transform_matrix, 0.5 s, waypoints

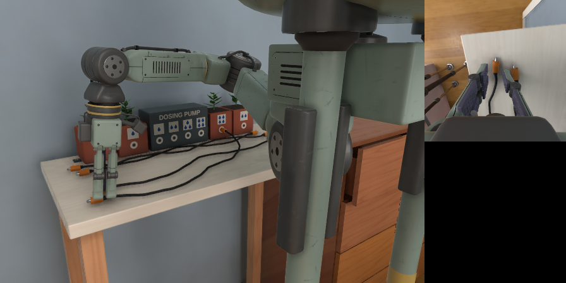R 516 280 35, 1 12 -99, 99 -10 0, 29. Base. Camera -136 432 315, 80 -52 -28, -55 -84 -1
matrix: 0.103 0.995 0.014 0.516 0.987 -0.103 0.119 0.280 0.120 0.001 -0.993 0.035; gripper: 0.029
base: 0.000 0.000 0.000

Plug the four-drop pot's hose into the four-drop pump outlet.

matrix: 0.133 0.991 0.019 0.516 0.984 -0.134 0.118 0.280 0.119 0.003 -0.993 0.021
